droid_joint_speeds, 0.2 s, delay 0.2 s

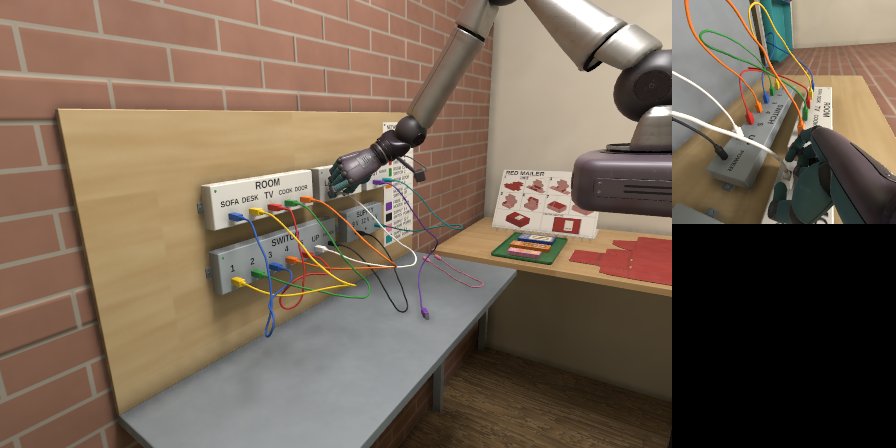R joints 5 48 8 99 -73 -35 -26, 657 120 1114, 75 1 -67, -1 100 0, 16, tips 17 25 107, 17 70 108, 7 42 73, -10 41 63, -21 39 59. Torso joints 908. Base. Camera 55 868 1278, 61 -75 -24, -78 -62 -4

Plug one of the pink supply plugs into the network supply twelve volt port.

[0.14, -0.46, -0.05, 0.73, 0.43, -0.13, -0.23, 0.86, 0.000, 0.000, 0.000, 0.000, 0.000, 0.000, 0.000, 0.000, 0.000, 0.000, 0.000, 0.008, 0.000, 0.000, 0.000, 0.000, -0.002, 0.000, 0.00]
